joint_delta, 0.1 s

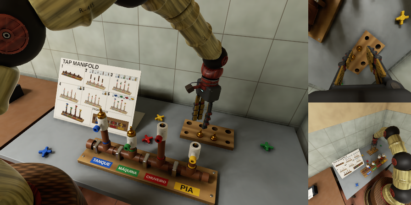R joints 52 39 25 67 0 50 20, 459 -554 108, -1 2 -100, 95 30 0, 48. Torso joints 263. Base. Camera -177 -322 638, 82 -4 -57, -4 -100 2

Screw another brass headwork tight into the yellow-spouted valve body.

R501514502491499486500500
